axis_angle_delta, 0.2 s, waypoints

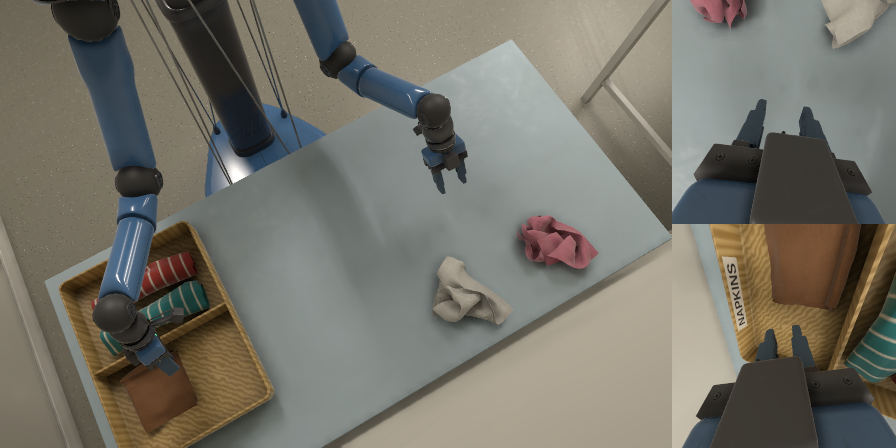R 670 -450 141, 42 -2 -91, -89 -21 -41, 24. L 605 350 99, 51 5 -86, -5 -99 -9, 49. Base. Camera 932 -107 1318, -29 12 -95, 49 87 -4

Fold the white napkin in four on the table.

right position: -0.4 1.8 0.3; rotation: -0.37 -0.53 0.76 7.2; gripper: 2.7
left position: 0.4 -0.8 -0.1; rotation: 0.80 -0.15 -0.58 4.3; gripper: 4.5
base: 0.0 0.0 0.0
